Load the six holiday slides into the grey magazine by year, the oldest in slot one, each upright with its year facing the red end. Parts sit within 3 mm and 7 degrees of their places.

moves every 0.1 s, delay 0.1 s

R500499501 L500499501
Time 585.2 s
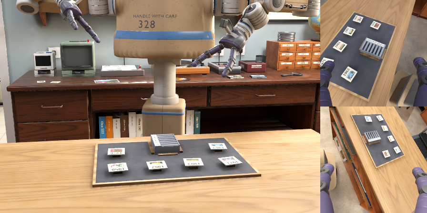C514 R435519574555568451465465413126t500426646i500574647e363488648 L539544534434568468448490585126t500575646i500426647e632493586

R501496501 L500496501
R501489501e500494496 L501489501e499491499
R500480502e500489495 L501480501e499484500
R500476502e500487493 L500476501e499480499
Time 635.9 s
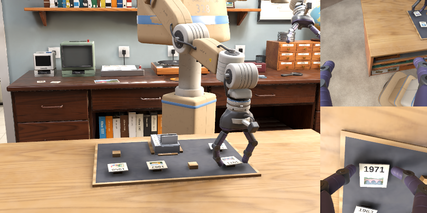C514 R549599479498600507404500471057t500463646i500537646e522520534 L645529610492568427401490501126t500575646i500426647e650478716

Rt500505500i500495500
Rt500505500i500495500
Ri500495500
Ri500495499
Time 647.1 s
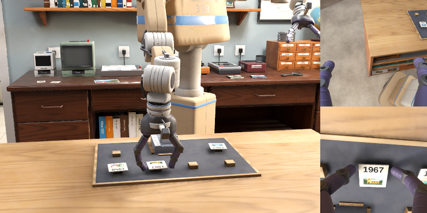C514 R497599472498599510401500484057t500463646i500537647e497527532 L645529609492568427400490501126t500575646i500426647e650478716

Rt500505500i500495500
hold
R499499501i500495500
Rt500505500i500495500
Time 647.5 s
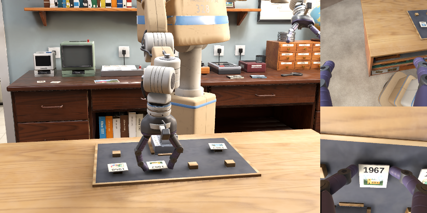C514 R497600472498599510401500484050t500467646i500533647e498527532 L645529609492568427400490501126t500575646i500426647e650478716

Rt500501500i500498499
Rt500504499i500493498
Rt500504499i500492498
Rt500505499
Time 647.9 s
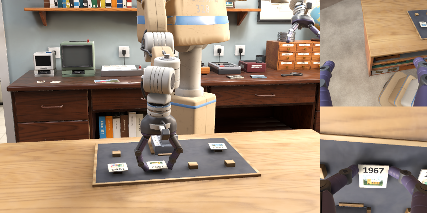C514 R497600472498599510401500484047t500468646i500531646e498527532 L645529609492568427400490501126t500575646i500426647e650478716

Ri500493499
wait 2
R500488501495501501500
R501479501489501503500
R504478502483502504500
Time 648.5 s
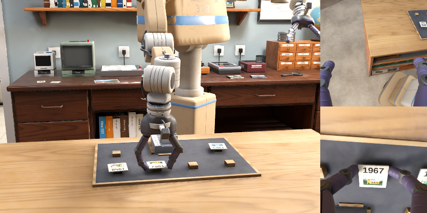C514 R497598472498600508401499484046t500468646i500531646e497529534 L645529609492568427400490501126t500575646i500426647e650478716

R506481504477502505500
R508484506472502505500
R510485509468501505500
R512485513466500504500
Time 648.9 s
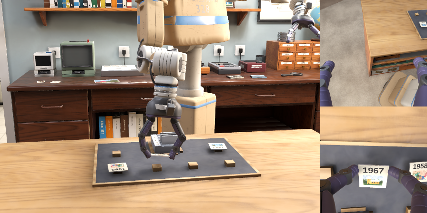C514 R499591472490597477401488489046t500468646i500531646e492541550 L645529609492568427400490502126t500575646i500426647e650478716

R513484518465498503500e459510542
R514483524466496500500e459504541
R513482531468495497500e466501544
R510480537470494493500e471499550
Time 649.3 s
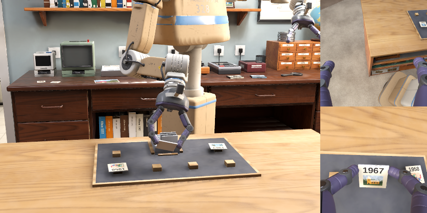C514 R505584478488574434402479495046t500468646i500531646e477546568 L645529610492568427401490502126t500575646i500426647e650478716

R508479543473494491500e470494552
R504479549476494489500e468488551
R500482552478494488500e468482547
R495489553480494488500
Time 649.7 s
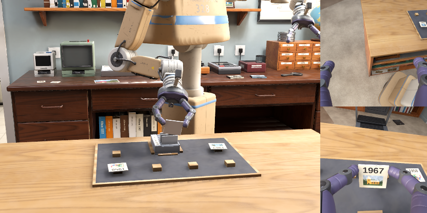C514 R509575494501545411401489493046t500468646i500531646e464543589 L645529610492568427401490502126t500575646i500426647e650478716

R492497550483495489500
R489511544485495492500
R489524536486496496500
R491533524490497498500
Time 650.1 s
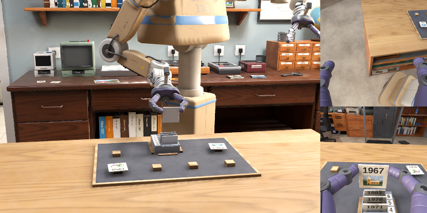C514 R506573515512521403401501487046t500468646i500531646e455535605 L645529610492568427401490501126t500575646i500426647e650478716

R494533513495499499500
R497521505
R498507501
R498501500500500500500
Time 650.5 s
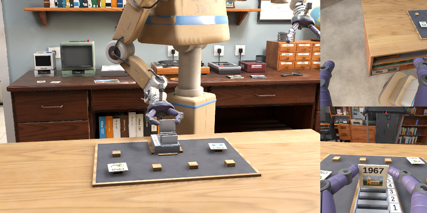C514 R505585522515511402401501485046t500468646i500531646e461538608 L645529610492568427401490501126t500575646i500426647e650478715

hold
hold
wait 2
R498499499
R498499498
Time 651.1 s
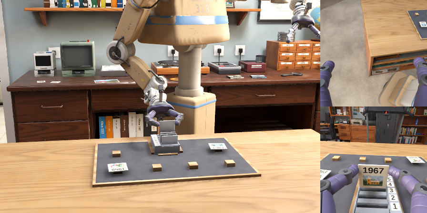C514 R504586522515511402401501485046t500468646i500531646e461538608 L645529610492568427401490501126t500575646i500426647e650478716

hold
hold
hold
R499501500
R499503500
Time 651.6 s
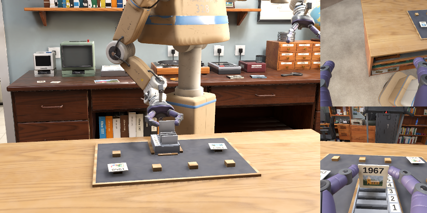C514 R504586521515511402401501485046t500468646i500531646e461538608 L645529610492568427401490501126t500575646i500426647e650478716

R499505500500501500500
R499505500
R499505500
R499505500
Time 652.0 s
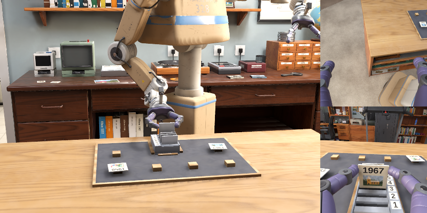C514 R504588521514511402401501486046t500468646i500531646e463539608 L645529610492568427401490501126t500575646i500426647e650478716

R499505500
R499505500
R499505500
R499505500
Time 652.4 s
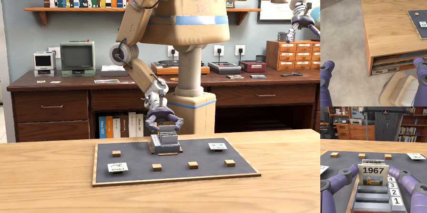C514 R504590521514511402401501486046t500468646i500531646e465539608 L645529610492568427401490501126t500575646i500426647e650478716

R499506500
R498506500
R498505500
R499504500
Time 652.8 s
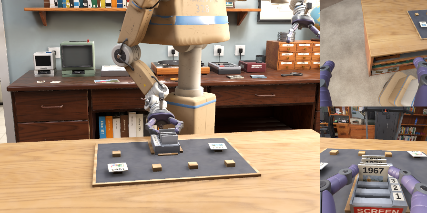C514 R504593521514511402401501486046t500468646i500531646e467540607 L645529610492568427401490501126t500575646i500426647e650478716

hold
hold
hold
Rt500503500i500497500
Rt500499500i500499500
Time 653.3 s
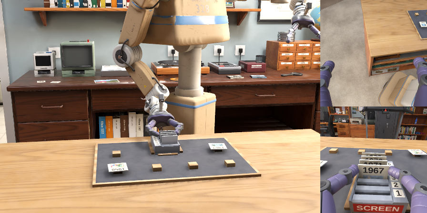C514 R504594521514511402401501486046t500468646i500531646e468541607 L645529610492568427401490501126t500575646i500426647e650478716

Rt500498500i500502500
Rt500497500i500503500
hold
Ri500502500
Rt500499500i500502500
hold
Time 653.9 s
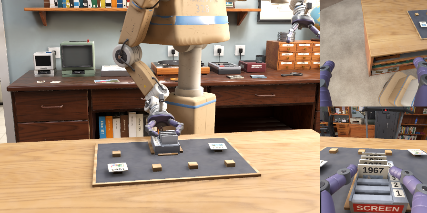C514 R504594521514511402401501486052t500465646i500534646e468541607 L645529610492568427401490501126t500575646i500426647e650478716

R500490498501500500500t500494500i500507500
R501473495502500500500t500494500e478491498
R506464488506501500500e473489494
R513466479511501499500e479494488
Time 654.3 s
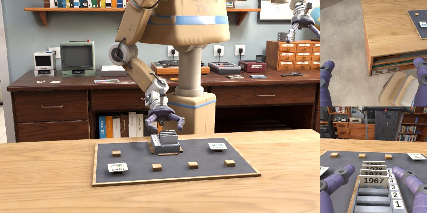C514 R505587520514513402401501486063t500460646i500540646e464539607 L645529610492568427401490502126t500575646i500426647e650478716

R521478472516501499500e493502482
R528491467520500498500
R531504466522500498500
R532512468524500499500
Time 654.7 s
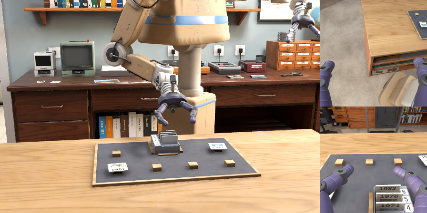C514 R515581508513536408401506488065t500459646i500541646e460539600 L645529610492568427401490501126t500575646i500426647e650478715

R532516473526499500500
R531517480527498501500
R527514489528498502500e530509461
R525510496530499503500e535507464
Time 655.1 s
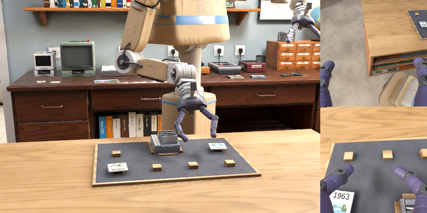C514 R529589497514567427401510490065t500459646i500541646e472546585 L645529610492568427401490501126t500575646i500426647e650478716

R523507502533500505500e543504467
R521503508534500506500e549500466
R519499513536500506500
R516497518537501507500
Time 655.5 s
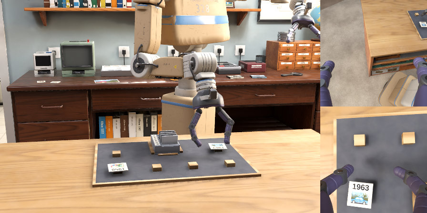C514 R539592499509593465400507494065t500459646i500541646e488547570 L645529610492568427400490501126t500575646i500426647e650478716

R512497518533502507500
R508499516527503505500
R504501511517502503500
R500500506508501502500
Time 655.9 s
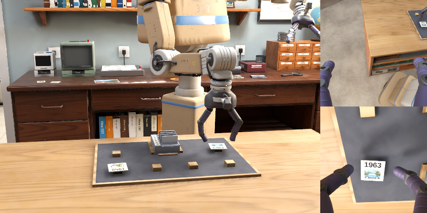C514 R544592507501600507400501498065t500459646i500541646e505543558 L645529609492568427400490501126t500575646i500426647e650478716

hold
hold
hold
R499507500500500499500t500501500i500499500
R499514500
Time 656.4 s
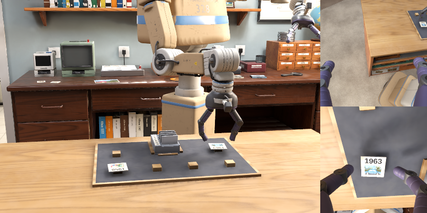C514 R543592508499599511400499499065t500459646i500541646e507542556 L645529610492568427400490501126t500575646i500426647e650478716

R499515500t500505500i500493500
R499512500t500503500i500496500
R499508501t500504500i500495500
R499504501t500501500i500500501
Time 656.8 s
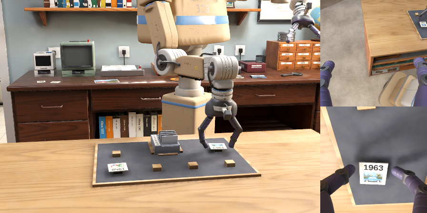C514 R544598507500599511400500499058t500462646i500537646e509542557 L645529610492568427401490501126t500575646i500426647e650478716

Ri500501500
R499499500t500499500i500501500
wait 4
R499498501
hold
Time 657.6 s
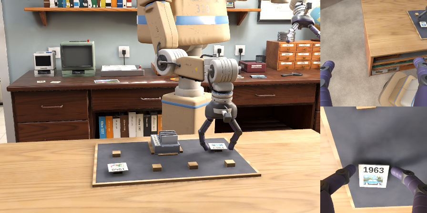C514 R544600508500599511400500499058t500463646i500537647e509542558 L645529610492568427401490501126t500575646i500426647e650478716

hold
hold
R499500500499501500500
R499501500t500505500i500495500
hold
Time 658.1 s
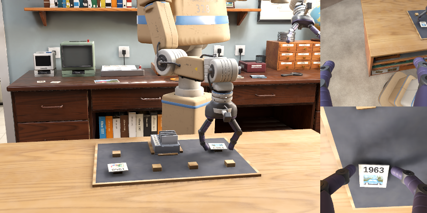C514 R544600508500599510400500499057t500463646i500537647e509542558 L645529610492568427401490501126t500575646i500426647e650478716

Rt500505500i500495500
Rt500505500i500495500
Rt500502500i500497500
Rt500504499i500492498
R498499500t500504499
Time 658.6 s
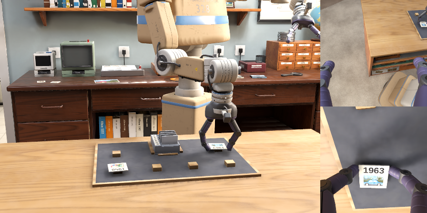C514 R544600508500599510400500499047t500468646i500532647e509542558 L645529610492568427401490501126t500575646i500426647e650478716

Rt500506499i500491498
Ri500493499
hold
hold
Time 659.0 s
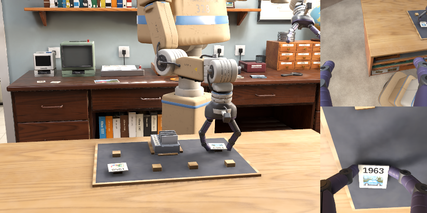C514 R543600507500600510400500499046t500469646i500531646e509542558 L645529610492568427401490501126t500575646i500426647e650478716

R498488500494500498500t500505499i500492499
R496478500487500495500
R492475502480500492500
R488478504474500489500
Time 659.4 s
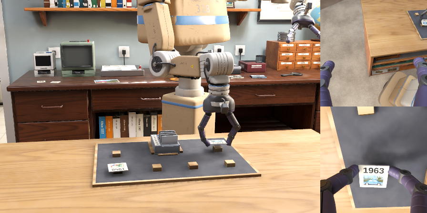C514 R543594507505600497400505499046t500469646i500531647e504544561 L645529609492568427401490502126t500575646i500426647e650478716

R485481506470500489500
R484482508468501489500
R483484510469501490500
R483486511472501491500
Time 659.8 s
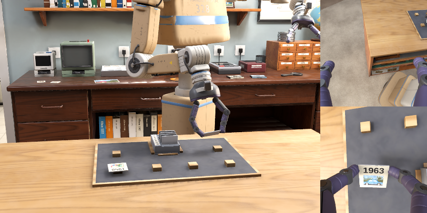C514 R537586509519588456402518495046t500469646i500531647e483548576 L645529610492568427401490502126t500575646i500426647e650478716

R482487512475501492500
R479488513476501494500
R477488515477501496500
R475487516477501497500
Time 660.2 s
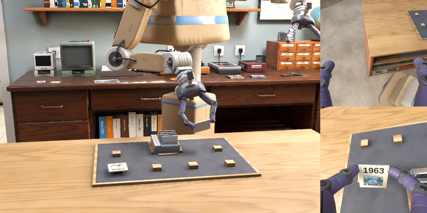C514 R530581513525565428404525488046t500469646i500531647e463543585 L645529609492568427401490502126t500575646i500426647e650478716

R472487516477501499500
R469488517476501502500
R465490518475502505500
R463494518475503507500
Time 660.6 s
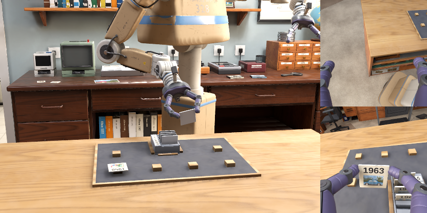C514 R518575519524538411403519482046t500469646i500531647e453536598 L645529610492568427401490502126t500575646i500426647e650478716

R466505515478504508500
R472517511482504508500
R482527506489503506500
R490530502495502503500
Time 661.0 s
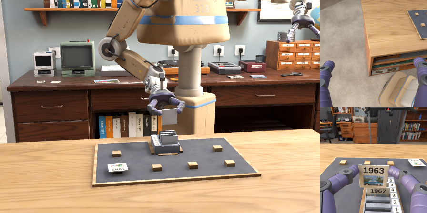C514 R505578525517513402401503483046t500469646i500531647e454534606 L645529610492568427401490501126t500575646i500426647e650478715

R495521501498502501500
hold
hold
hold
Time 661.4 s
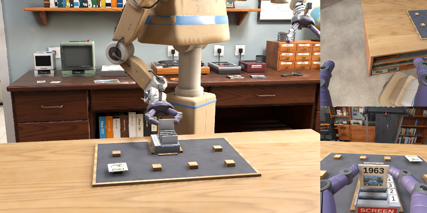C514 R504585525515510402401501485046t500469646i500531647e461538607 L645529610492568427401490501126t500575646i500426647e650478715

R499500499
R499502499
R499504499501501500500
R499505499
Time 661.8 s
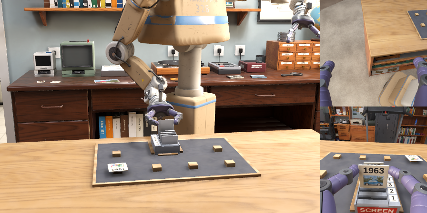C514 R504586525514511402401501486046t500469646i500531647e461538607 L645529610492568427401490501126t500575646i500426647e650478716

R499505500
R499505500e503503496
R499505500
R498505500
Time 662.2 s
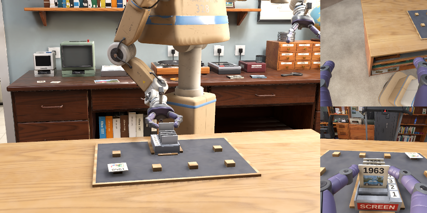C514 R504589525514511402401501486046t500469646i500531647e462539607 L645529610492568427401490501126t500575646i500426647e650478716

R498505500
R499505500
R499505500
R499505500
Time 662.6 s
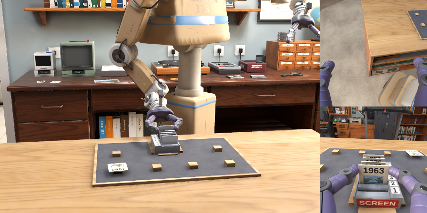C514 R504591525514511402401501486046t500469646i500531647e464540606 L645529610492568427401490501126t500575646i500426647e650478716

R499505500
R499505500
R499504500
hold
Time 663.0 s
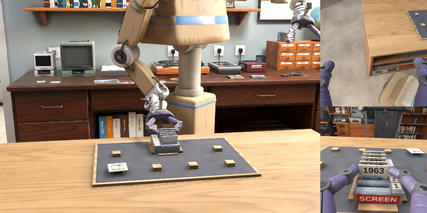C514 R504594525514511402401501486046t500469646i500531647e466541606 L645529610492568427401490501126t500575646i500426647e650478716

hold
R498499500
hold
Rt500503499i500495499
Rt500501500i500499500
